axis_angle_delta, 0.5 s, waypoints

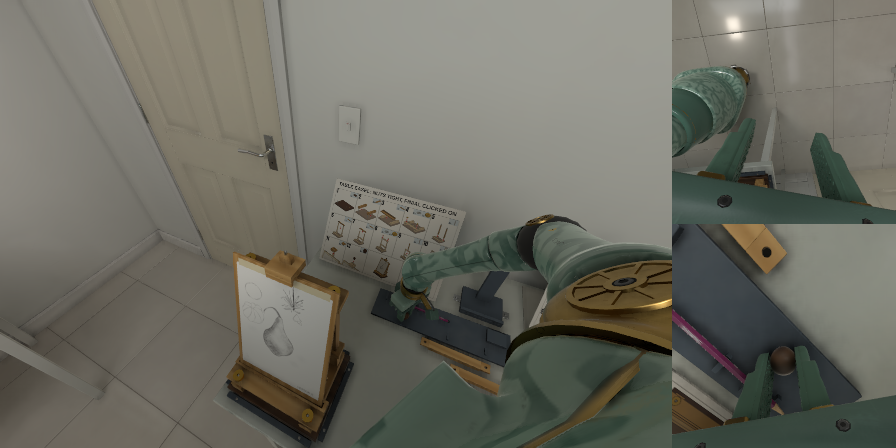R 324 -457 28, -1 0 -100, 0 100 0, 22. L 354 401 368, -1 0 -100, 98 18 -1, 54. Base. Head -35 42. Camera 97 -48 768, 61 -43 -67, -57 -82 0

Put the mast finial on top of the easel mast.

right position: 0.2 0.9 4.9; rotation: 0.00 -0.01 1.00 8.8; gripper: 0.0
left position: 0.0 0.0 0.0; rotation: 0.99 0.09 -0.12 0.2
base: 0.0 -0.1 0.0
head: 0.1 0.0
